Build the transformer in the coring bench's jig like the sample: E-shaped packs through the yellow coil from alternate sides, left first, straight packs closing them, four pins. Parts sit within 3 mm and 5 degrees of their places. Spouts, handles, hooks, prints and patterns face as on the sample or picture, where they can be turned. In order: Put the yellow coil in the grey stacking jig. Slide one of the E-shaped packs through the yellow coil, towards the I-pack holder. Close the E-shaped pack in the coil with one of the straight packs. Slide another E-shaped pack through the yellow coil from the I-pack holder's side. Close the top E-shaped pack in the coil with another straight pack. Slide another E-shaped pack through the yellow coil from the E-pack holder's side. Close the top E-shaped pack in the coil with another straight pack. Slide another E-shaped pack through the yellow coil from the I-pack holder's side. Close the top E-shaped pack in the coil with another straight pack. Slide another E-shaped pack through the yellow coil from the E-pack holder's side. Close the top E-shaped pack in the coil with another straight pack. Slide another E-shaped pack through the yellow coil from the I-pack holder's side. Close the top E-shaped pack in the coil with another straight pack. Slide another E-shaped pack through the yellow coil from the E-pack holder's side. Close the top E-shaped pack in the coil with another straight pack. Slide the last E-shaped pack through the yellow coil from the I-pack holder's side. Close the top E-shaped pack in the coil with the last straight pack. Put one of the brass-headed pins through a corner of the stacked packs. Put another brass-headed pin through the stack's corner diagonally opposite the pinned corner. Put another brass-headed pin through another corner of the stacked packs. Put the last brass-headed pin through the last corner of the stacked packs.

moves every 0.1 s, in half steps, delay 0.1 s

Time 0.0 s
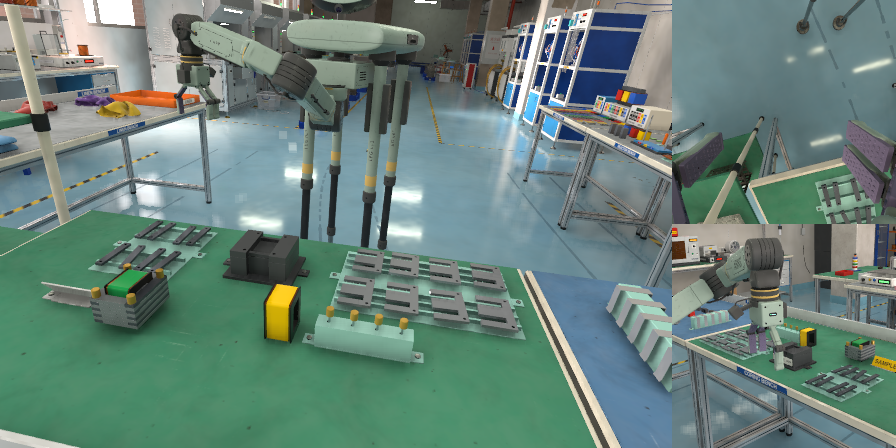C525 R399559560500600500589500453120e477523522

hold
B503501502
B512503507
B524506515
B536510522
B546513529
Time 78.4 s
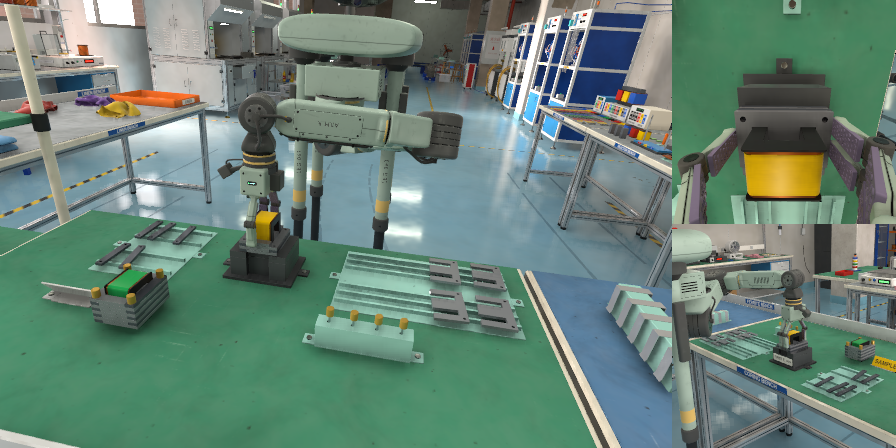C525 R468594439500600500518500598096e557541453

R500500500500500500508
hold
hold
hold
hold
R500488500
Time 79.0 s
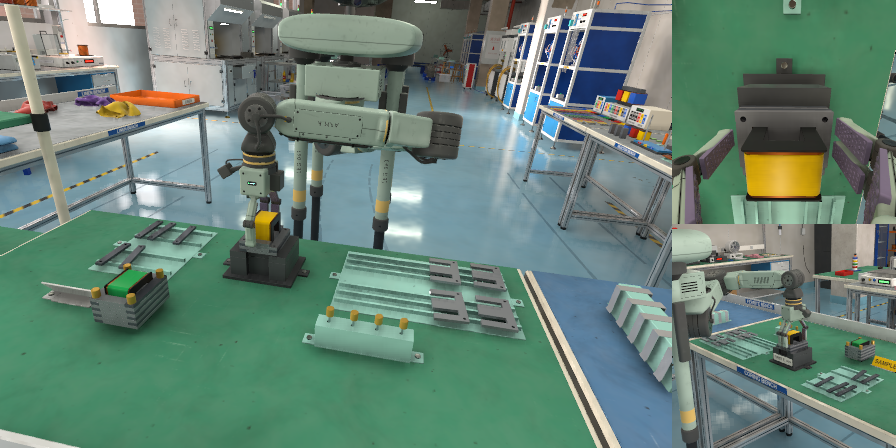C525 R468594439500600500518500598104e557541453

R496478501
R476474505
R454480508
R427490515
R409500523
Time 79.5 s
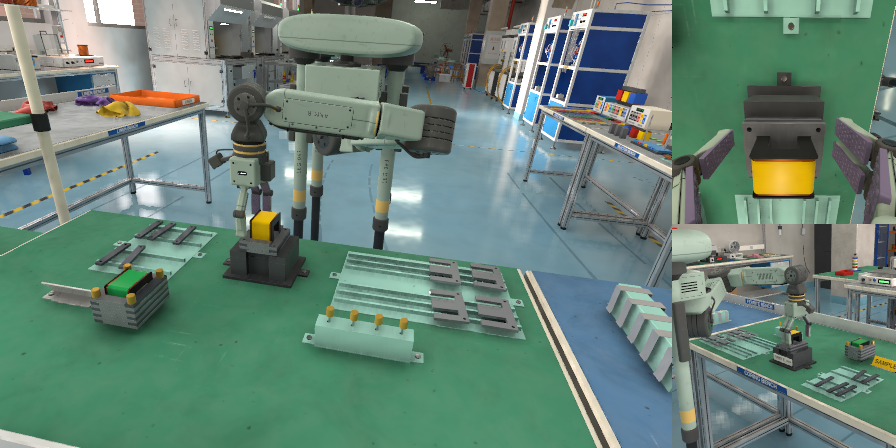C525 R459589440500600500518500598104e549537449

R398510536500498500500
R403518547500496500500
R413524557500494500500
R416526565498494501500
R419528565498494501500
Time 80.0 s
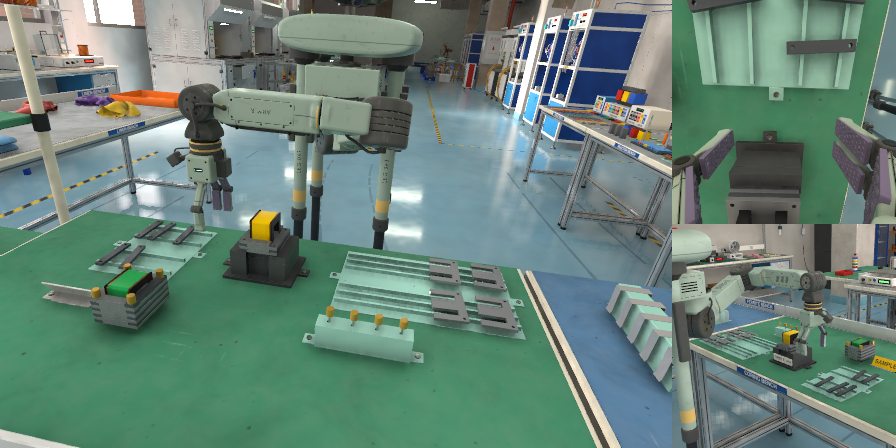C525 R433594455501600500514500599104e524534441

R419530565501496502500
R427534557501496502500e416518489
R441538542e431520493
R461536525
R479526512
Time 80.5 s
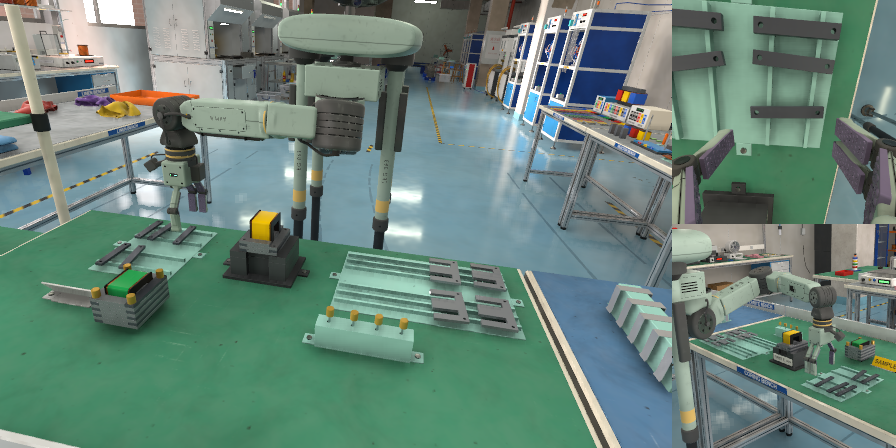C525 R418603466501600500511500599104e504537438

R491516504
hold
hold
R500500500
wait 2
R500514500
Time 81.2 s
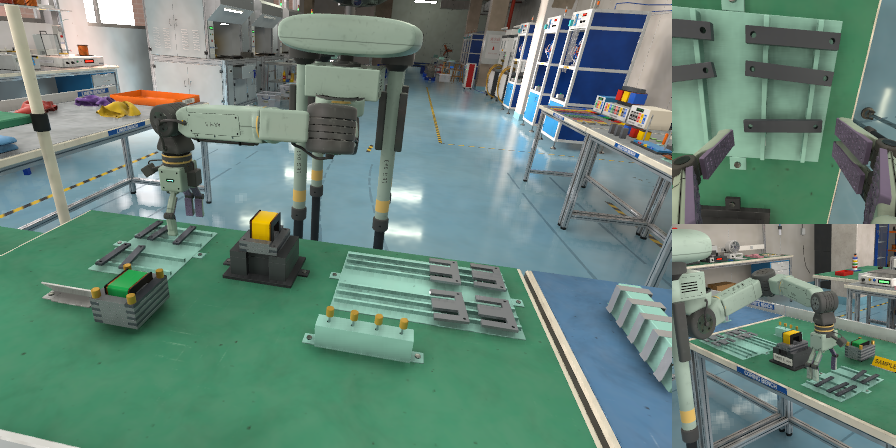C525 R417605467500600500511500599104e502538438

R502526499
R502532499
R500528500
R500518500
R500508500
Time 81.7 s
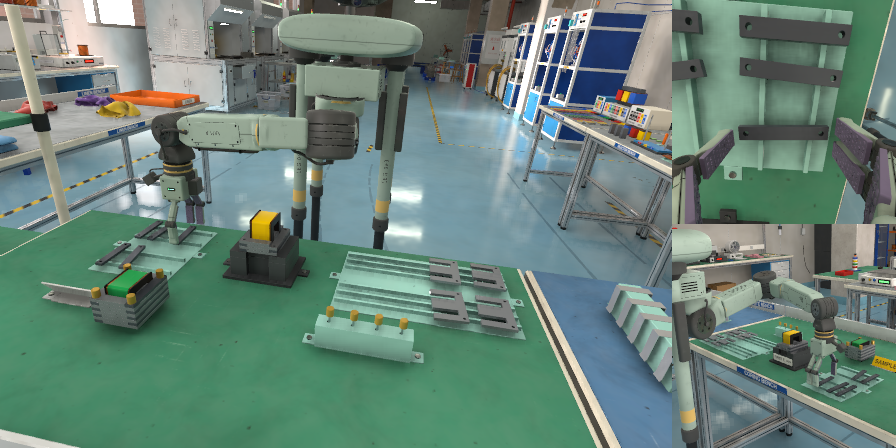C525 R417611466500600500511500599104e502541438

hold
hold
hold
R500500500500500500482
hold
hold
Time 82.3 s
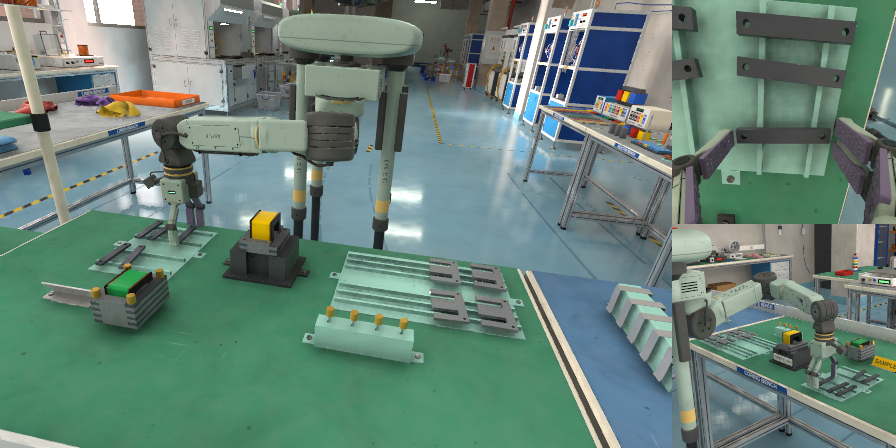C525 R417612466500600500511500599101e502541438

hold
hold
hold
hold
hold
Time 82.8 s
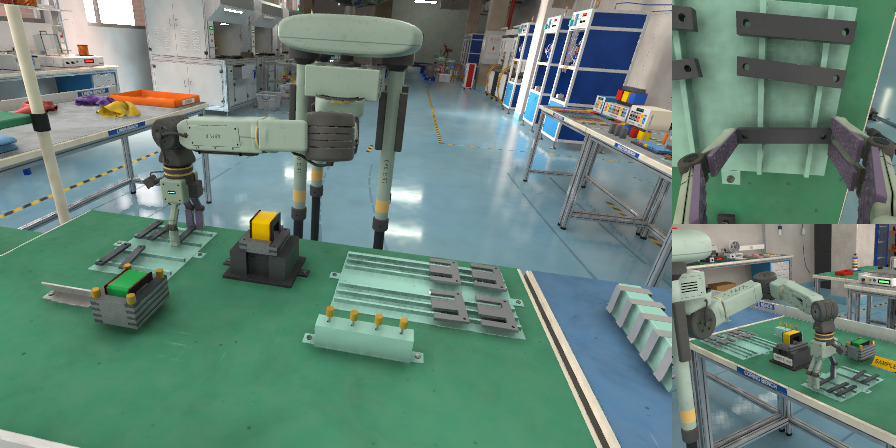C525 R417612466500600500511500599096e502541438

hold
hold
R500488500
R502472499
R513450491
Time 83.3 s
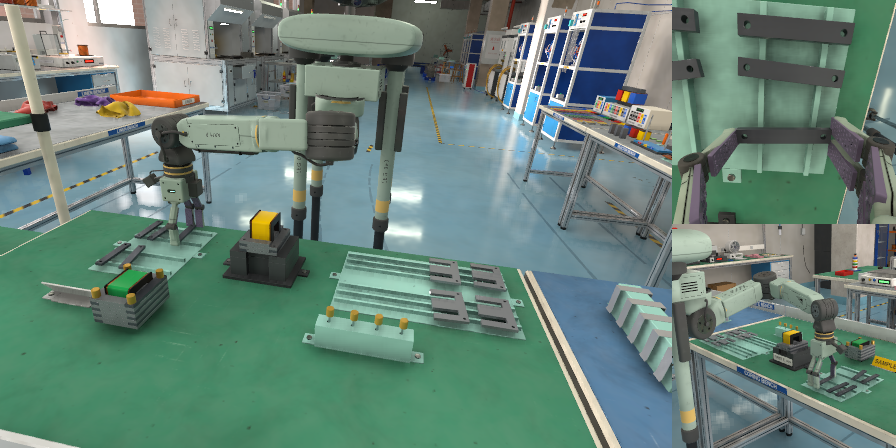C525 R417609466500600500511500599096e502540438

R528436480
R550432467500502500500
R569438456
R580440448500502500500
R582442446502504499500
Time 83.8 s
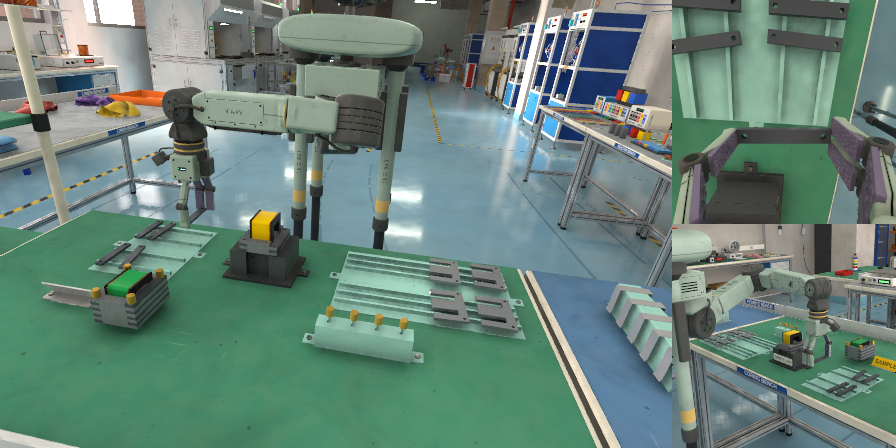C525 R431592457499600500513500599096e520533440

R583446451
R586450451499502498500
R592456454499502498500e587502529
R597464458500504497500
R604478460
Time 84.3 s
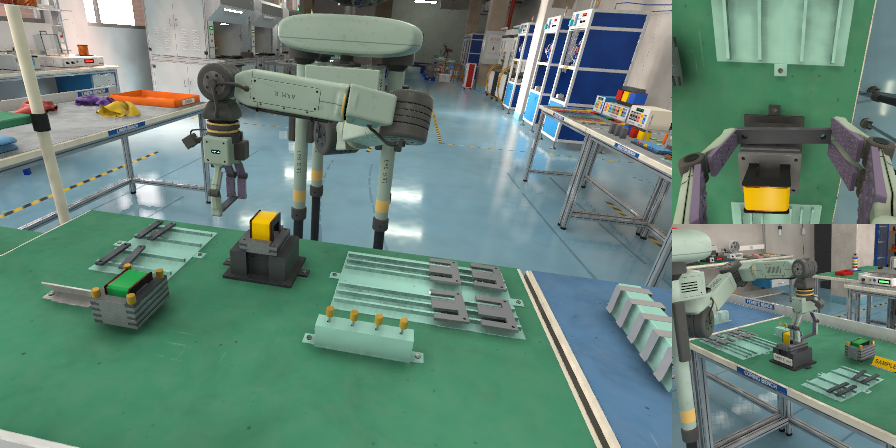C525 R454580445500600500516500599096e543533447

R605488464499504498500
R608494469e593506559
R608500472e588492568
R597510475502502499500e576502561
R578524481
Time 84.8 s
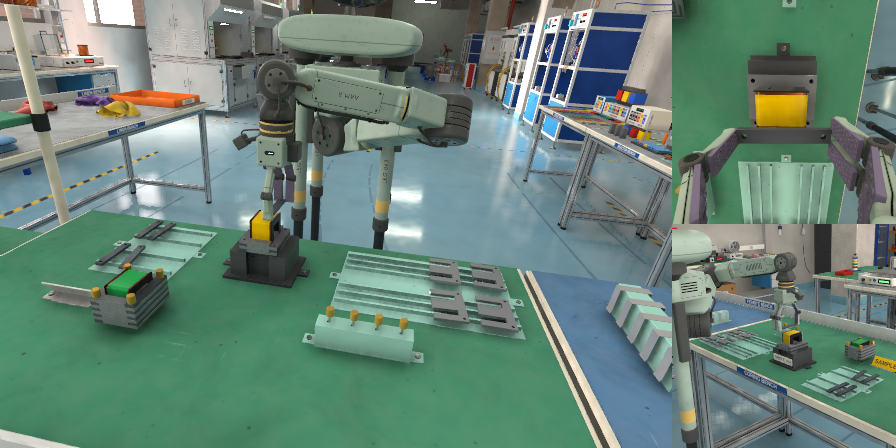C525 R483580436499600500518500598096e567535462

R543546489
R509558496
R487550502
R478532503
R484516502
